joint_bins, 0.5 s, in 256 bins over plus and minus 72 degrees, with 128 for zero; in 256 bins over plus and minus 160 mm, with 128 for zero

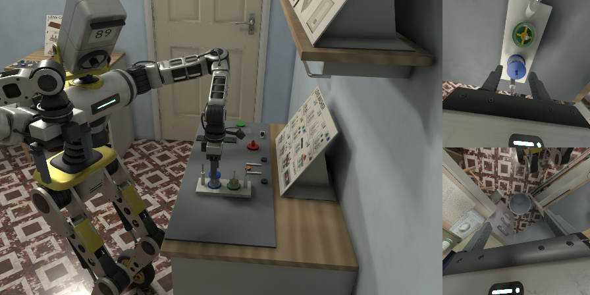R joints -3 115 36 124 -50 100 -133, 278 -292 1080, 0 0 -100, 0 100 0, 110. L joints 106 43 -116 112 -85 72 90, 404 169 849, 0 0 -100, 41 -91 0, 56. Torso joints 336. Base. Camera 922 -746 1539, -41 76 -50, 87 49 2

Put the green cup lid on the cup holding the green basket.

128 128 128 128 128 128 128 255 140 155 129 138 132 141 103 137 128 128 128 128
